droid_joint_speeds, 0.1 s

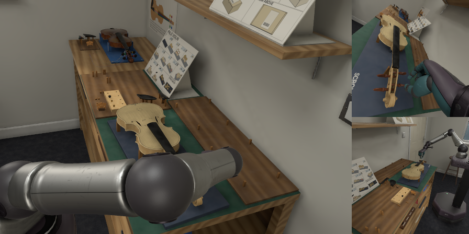R joints 46 63 62 96 -11 32 -71, 558 107 114, 3 18 -98, 34 92 18, 5, tips 15 32 124, 16 61 126, 6 44 74, -10 40 66, -21 39 59. Torso joints 707. Base. Camera 158 -529 775, 35 78 -52, 93 -36 8

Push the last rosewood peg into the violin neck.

[-0.07, 0.32, 0.14, -0.39, -0.11, 0.65, -0.50, 0.94, 0.000, 0.000, 0.000, 0.000, 0.000, 0.000, 0.000, 0.000, 0.000, 0.000, 0.000, 0.000, 0.000, 0.000, 0.000, 0.000, 0.000, 0.000, 0.00]
